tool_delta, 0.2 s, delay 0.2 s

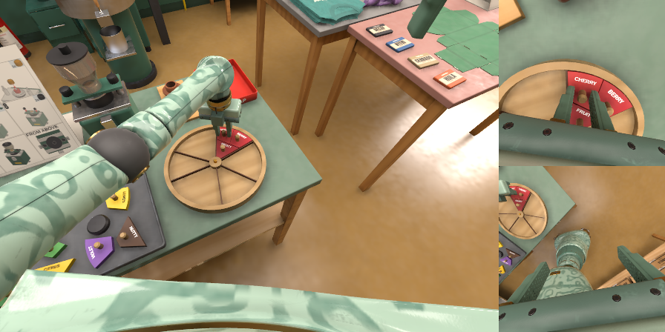R 220 112 224, 0 100 0, 100 0 -7, 110. L -80 555 468, 0 100 0, 99 0 -14, 25. Base. Camera 1396, 0 85 53, 100 0 0

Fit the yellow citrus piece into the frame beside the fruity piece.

R500500500 L499499493500500500500 B500500500
